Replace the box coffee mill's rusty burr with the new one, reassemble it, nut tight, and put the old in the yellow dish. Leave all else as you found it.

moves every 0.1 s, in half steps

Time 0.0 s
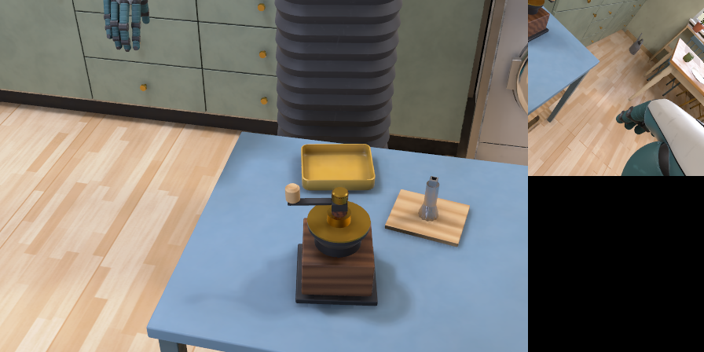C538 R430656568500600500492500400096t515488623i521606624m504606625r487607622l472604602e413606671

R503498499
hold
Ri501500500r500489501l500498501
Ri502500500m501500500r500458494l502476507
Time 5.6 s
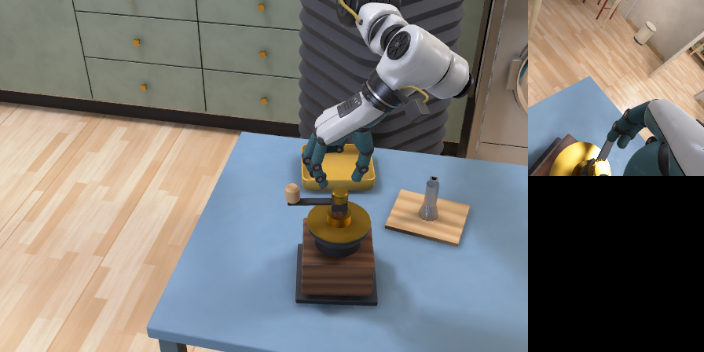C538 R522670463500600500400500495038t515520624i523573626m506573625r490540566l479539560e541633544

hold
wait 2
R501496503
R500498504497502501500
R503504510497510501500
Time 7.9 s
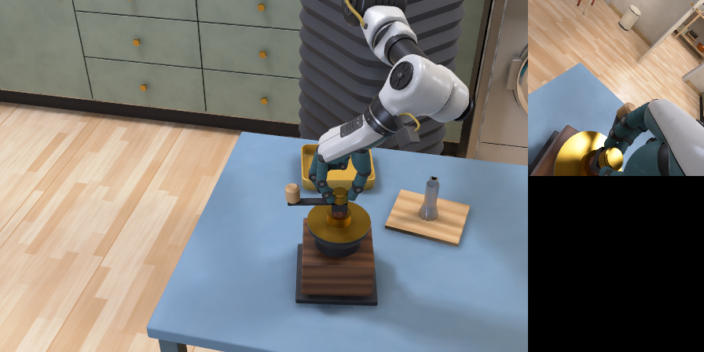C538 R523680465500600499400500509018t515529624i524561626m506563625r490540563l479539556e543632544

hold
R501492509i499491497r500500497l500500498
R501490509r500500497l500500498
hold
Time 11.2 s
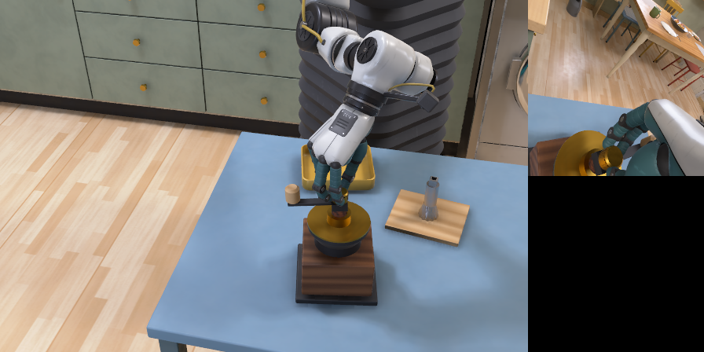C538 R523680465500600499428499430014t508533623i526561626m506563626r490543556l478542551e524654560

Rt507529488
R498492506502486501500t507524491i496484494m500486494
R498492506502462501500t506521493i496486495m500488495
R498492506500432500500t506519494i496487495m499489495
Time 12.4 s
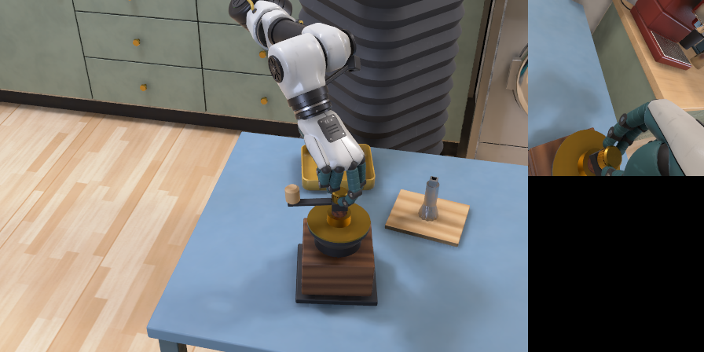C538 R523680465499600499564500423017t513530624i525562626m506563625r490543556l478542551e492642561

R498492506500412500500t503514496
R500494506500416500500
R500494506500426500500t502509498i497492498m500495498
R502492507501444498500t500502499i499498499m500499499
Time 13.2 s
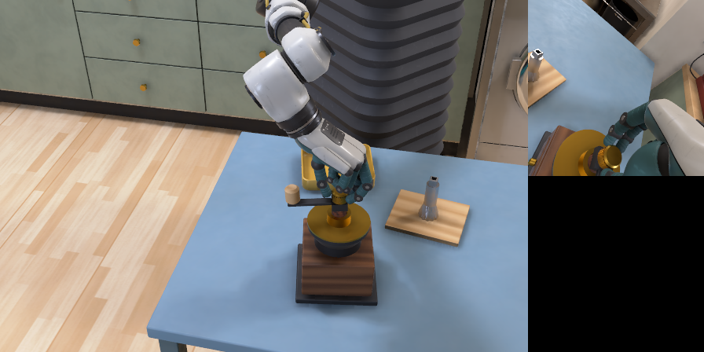C538 R522680465499600499595501468026t513526624i525567626m507568625r490543556l478542551e503634550

R502496505500580500500t502494500i499509499m500505500r500499503l500499503
R505496504499588497500t501498500i499503500r500498506l501498505
R507496505499590497500i499498500l500499503
R503496503499590497500t501501500r500500504l500500503
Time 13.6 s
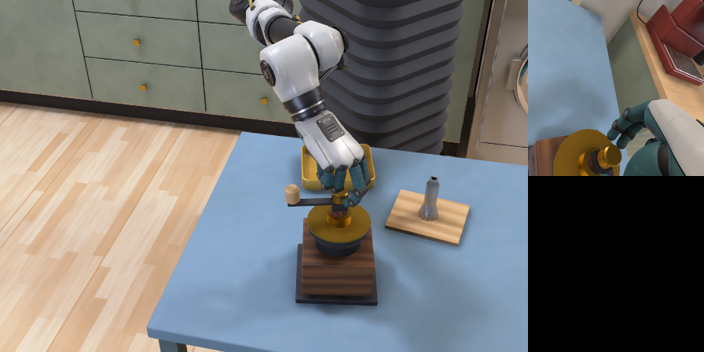C538 R522679466499600500563500422037t514521624i524574626m507573626r490540562l478540556e492641561

R503498503498594499500r500500502l500500502
R504498501500598500500r500500502
R504498501500606500500r500500502
R502496501500614500500l500500501
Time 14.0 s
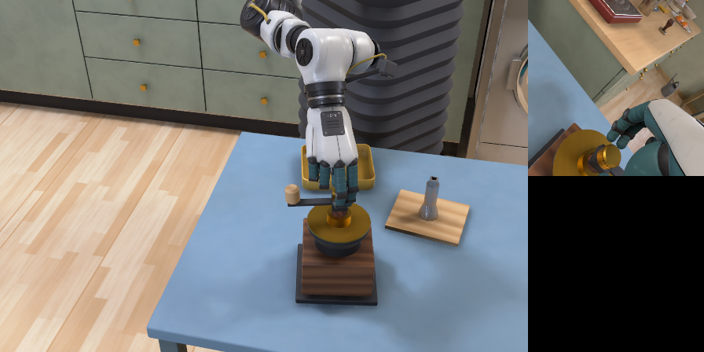C538 R523679466500600500501500400036t515521624i524573625m507573626r490540565l478540558e499650565

R501498503500620500500r500500501
R503498503500622500500
R503498503502620501500l501499501
R503498503502616501500
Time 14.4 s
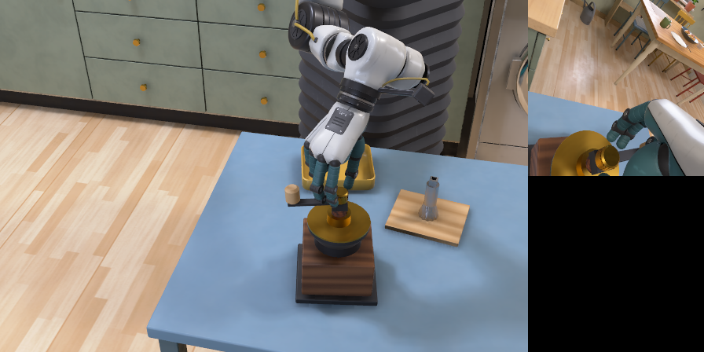C538 R522679466501600499428500431036t515521624i524573625m507573626r490540566l478540559e523653560

R503496503502610501500t500505500i500495500m500494500
R503496503502598501500
R502494505502582501500i500495500m500494500
R502496507502560501500t500504500i500494500m500494500
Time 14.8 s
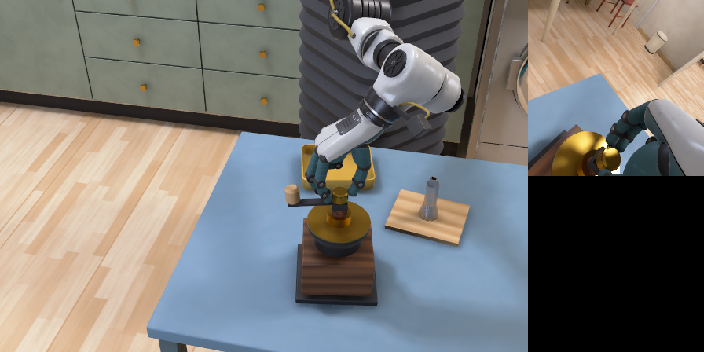C538 R523679465500600499400500491027t515526624i524568625m507567626r490540566l479539560e539640549

R502494505502538501500t500504500i500495500m500494500
R500496504500518500500t500504500i500494500m500494500
Rt500501500i500499500m500499500
Rt501506498i499497499m499497498r500500499l500500499
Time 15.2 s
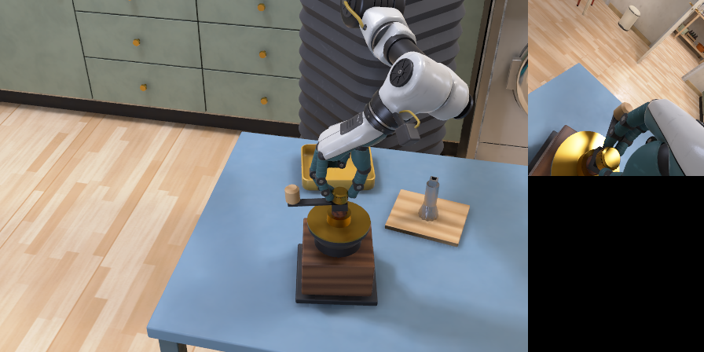C538 R523679465500600499400500509021t515527625i524563626m507562626r490540566l479539560e543633545

Rt502513496i499495498m499494497r500500497l500500497
Rt502517495i498492497m499492496
R500494504m500493497r500500497l501500497
R500494504500496500500r500500497l501501497
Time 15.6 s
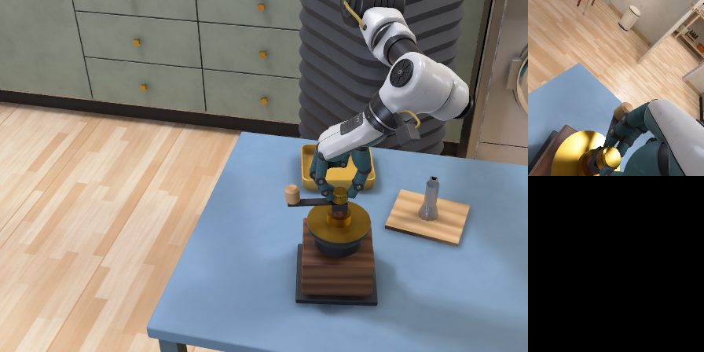C538 R523680465500600499400500508018t515529624i523563625m506561625r490540563l479539556e543633545

R500494504500476500500i499492498r500500497
R500494504500450500500r500500497l500500498
R500494504500426500500r500500497l500500498
R500494504500412500500
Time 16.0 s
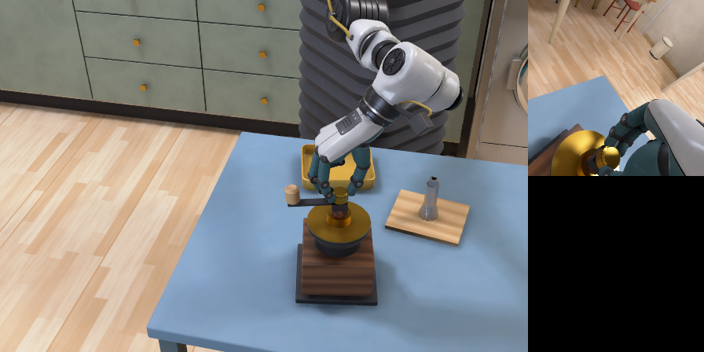C538 R523680466500600500404500472018t516529624i524563626m506561625r491540559l479540553e537643551

R501494503499400502500
R499494502499388502500t500515496r499501498l500501499
R501494503500382500500
R500494504500380500500
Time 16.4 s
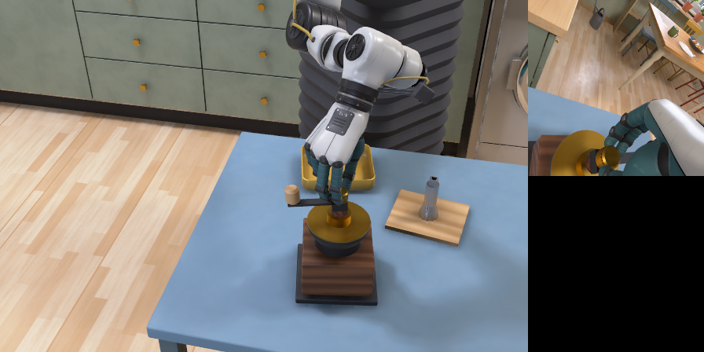C538 R523679465499600500450500414018t516530624i524563626m506561625r490541557l479541552e519654561

R501496503500378500500t499515496r500501499l500501499
R502496505501378498500
R502494505501386498500
R502494505501398498500t500514496i498490497m500492497r500502499
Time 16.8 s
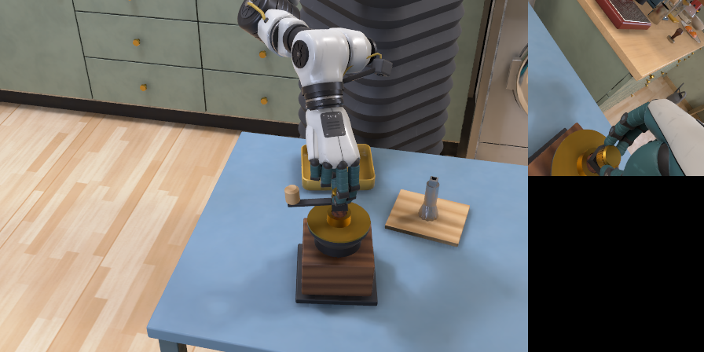C538 R523679465499600499528500404018t515531624i524564626m506563625r490542556l478542551e496648565

R502496505501406498500
R502494505501410498500
R500496504503412499500
R500496504503412499500
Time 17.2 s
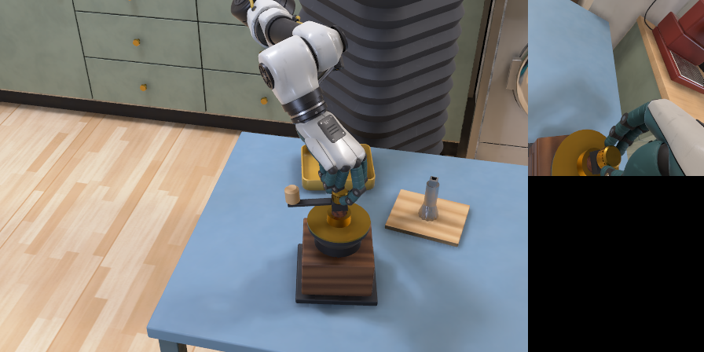C538 R523679465499600499578501438018t514530624i524564626m506563626r490543556l478542551e493640559

R500496506503416499500
R500496506501424498500t501509498i499493498m500493498
R502494507501444498500t500503499i500498499m500498499
R502494507500468500500t500499500i500501500m500501500
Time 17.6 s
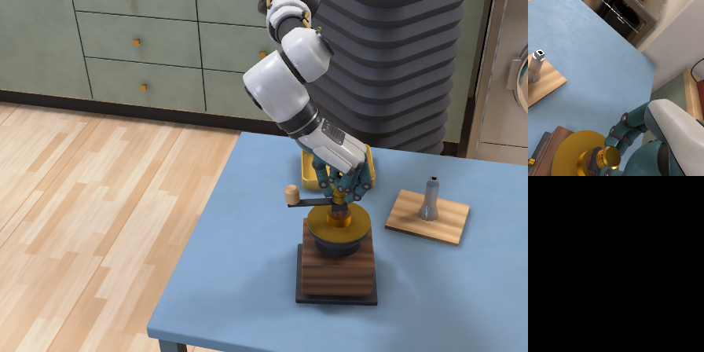C538 R523679465500600499598500479020t514529624i524564626m506563626r490543556l478542551e506632548

R499496508502506501500t500497500i500504500m500504500
R499496508501538503500t500495500i500506500m500507500
R497496507499564502500t501492500i500508500m500510500r500499502l500499501
R500494504498580499500t501495500m500509499r500498506l500498505
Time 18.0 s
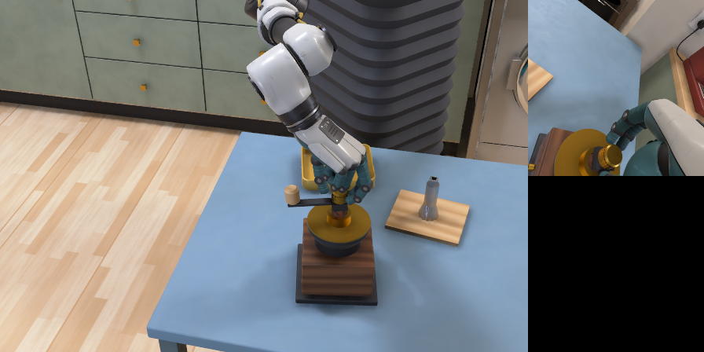C538 R522679466499600500588501452034t514522624i524571626m506572626r490542557l478541552e500636553

R503496503499588497500i500502500m500503500r500498504l500499504
R506496502499588497500r500499506
R506496502499590497500m500498500r500499505l501498503
R506496502499594497500l501498503
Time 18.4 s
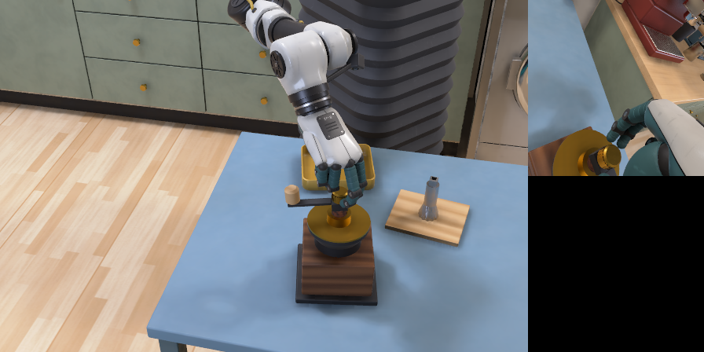C538 R523679466500600500545500411036t515521624i524572626m506573625r490540564l479539557e492643563

R503498503500598500500
R501498503500604500500r500500501l500500501
R502496501500612500500l500501501
R502498501500618500500
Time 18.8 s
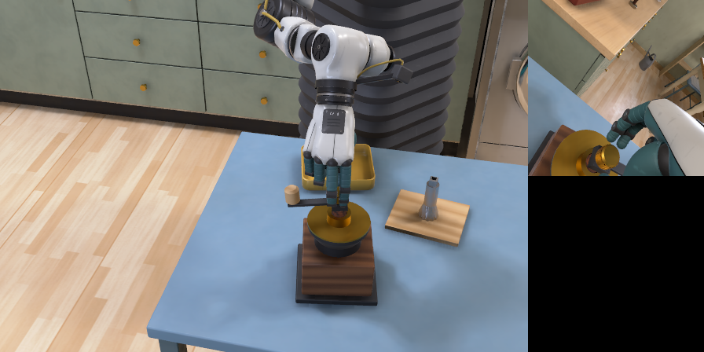C538 R522679466501600499474499403036t515521624i524572626m506573625r490540566l479539559e503652565

R504498501500622500500l500501501
R503498503502622501500
R503498503502618501500
R503496503502612501500t500505500i500494500m500495500
